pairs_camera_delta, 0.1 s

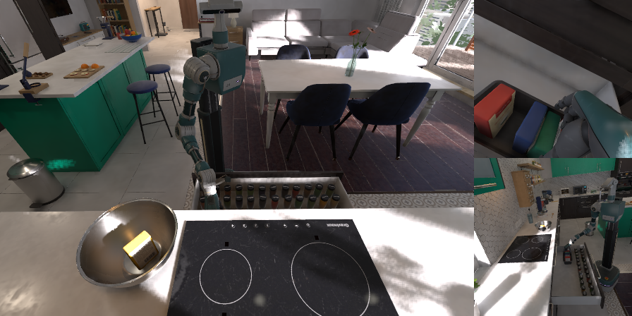R -81 299 1091, 27 74 62, 0 65 -76, 66, tips 15 -8 124, 15 102 125, 6 44 74, -10 40 66, -22 39 59. Camera 1554, -1 -77 -64

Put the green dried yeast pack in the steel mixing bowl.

position x=+0 y=+4 z=+3 rotation rx=-0.1 ry=+0.0 rz=+0.0 grip=-1 thumb thumb_x=+0 thumb_y=+0 thumb_z=+0 index index_x=+0 index_y=+0 index_z=+1 middle middle_x=+0 middle_y=+0 middle_z=+0 ring ring_x=+0 ring_y=+0 ring_z=+0 little little_x=+0 little_y=+0 little_z=+0
